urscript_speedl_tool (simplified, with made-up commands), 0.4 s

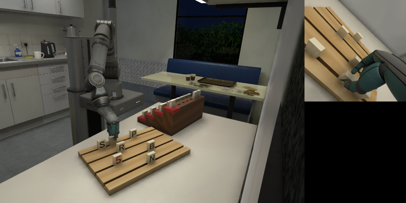R -136 368 657, 1 100 0, 64 0 -77, 10, tips 13 23 104, 13 56 105, 6 37 62. Base. Camera 1274, 1 32 95, 100 -4 0

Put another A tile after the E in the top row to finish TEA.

speedl(in_tool([0.000, 0.000, 0.003, 0.00, 0.00, 0.00]), a=5)
rq_move(248)
set_thumb([0.000, 0.007, 0.000])
set_index([0.000, -0.007, 0.000])
set_middle([-0.002, 0.000, 0.000])
set_base([0.000, 0.000, 0.000])
